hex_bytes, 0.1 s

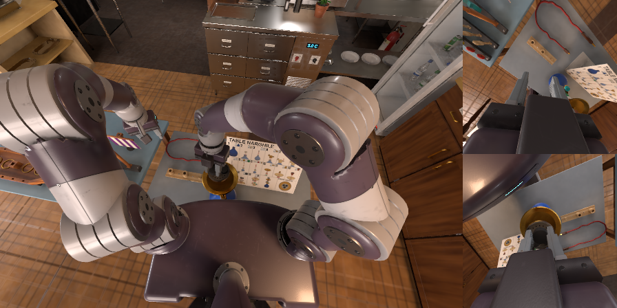R -62 549 247, -5 99 -16, -94 0 34, 30. L -297 544 381, -4 99 14, 94 -1 33, 46. Base. Camera 1012, 0 87 49, 100 0 0

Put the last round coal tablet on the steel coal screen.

7E87E285E800800800FF9800800800800800800824800800800
